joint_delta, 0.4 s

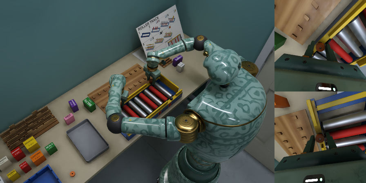R joints 96 10 -105 75 -113 89 -51, 523 -31 927, 0 0 -100, -100 2 0, 37. L joints 85 42 -88 88 113 -101 17, 526 244 926, -1 0 -100, -87 -49 0, 37. Torso joints 338. Base. Camera -160 758 2134, 44 -43 -79, -68 -73 1

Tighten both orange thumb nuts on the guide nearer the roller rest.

R510497484500520486345489 L539503444502514540977500 B500500500
